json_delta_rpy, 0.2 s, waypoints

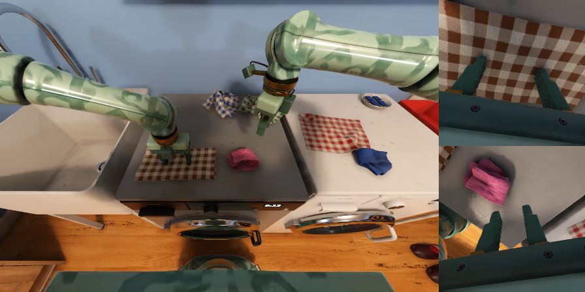R 479 -129 996, 0 1 -100, 84 -55 0, 31. L 444 146 865, -1 -1 -100, 0 -100 1, 71. Base. Head 0 52. Camera 170 0 1297, 62 0 -78, 0 -100 0

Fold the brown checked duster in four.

{"right": {"position": {"x": 0.0, "y": -0.1, "z": -0.1}}, "left": {"position": {"x": 0.5, "y": 0.2, "z": -3.9}, "rotation": {"roll": 0.0, "pitch": -0.1, "yaw": 0.0}, "grip": 0.62}, "base": {"forward": 0.0, "left": 0.6, "turn_left": 0.0}, "head": {"pan": 0.2, "tilt": 0.0}}
